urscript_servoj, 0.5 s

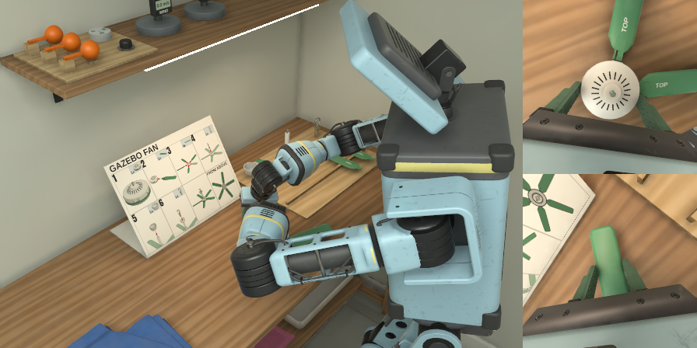R joints 59 28 -69 89 -148 89 118, 511 -197 32, 30 -24 -92, -86 -49 -16, 44. L joints 81 17 -104 95 -120 55 28, 415 -27 36, 16 -30 -94, -87 -50 1, 97. Torso joints 505. Base. Camera 81 1058 1098, 25 -79 -57, -95 -31 0
servoj([1.0364, 0.4949, -1.2129, 1.5602, -2.5844, 1.5571, 2.0523]) # right
rq_move(153) # right
servoj([1.4204, 0.2929, -1.8159, 1.6605, -2.1003, 0.9596, 0.4865]) # left
rq_move(29) # left
set_torso([0.505])
set_base([0.000, 0.000, 0.0000])

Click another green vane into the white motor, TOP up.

servoj([1.0320, 0.4866, -1.2161, 1.5697, -2.5906, 1.5678, 2.0655]) # right
rq_move(176) # right
servoj([1.4208, 0.2946, -1.8152, 1.6631, -2.1004, 0.9590, 0.4870]) # left
rq_move(52) # left
